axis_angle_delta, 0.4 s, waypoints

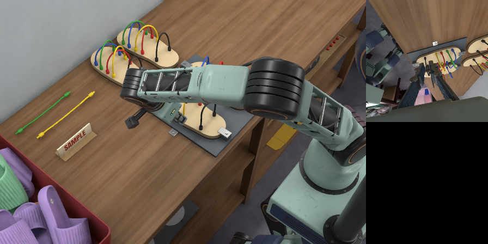R 435 114 172, 0 -48 -88, 100 0 0, 16. Base. Camera -66 705 1191, 38 -46 -80, -77 -64 0

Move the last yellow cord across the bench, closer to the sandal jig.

position: 0.0 0.0 0.0
base: 1.2 4.1 -0.2
